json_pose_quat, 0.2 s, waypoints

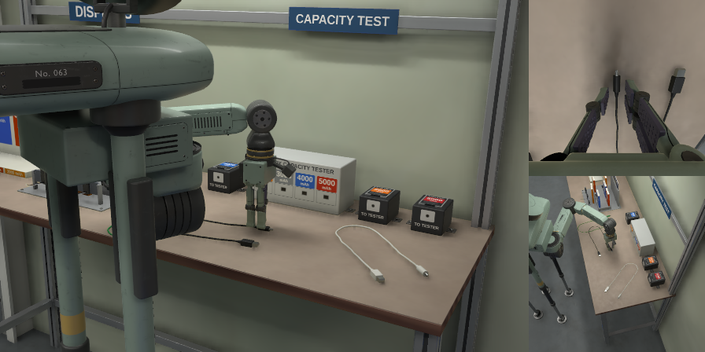R 584 184 881, 0 0 -100, -87 -50 0, 26. Base. Camera -248 -858 1375, 60 75 -28, 78 -63 2
{"arm": {"position": [0.584, 0.184, 0.881], "rotation": [0.001, 0.866, -0.499, -0.001], "gripper": 0.026}, "base": [0.000, 0.000, 0.000]}

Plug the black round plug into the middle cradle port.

{"arm": {"position": [0.585, 0.183, 0.869], "rotation": [0.001, 0.869, -0.496, 0.001]}}
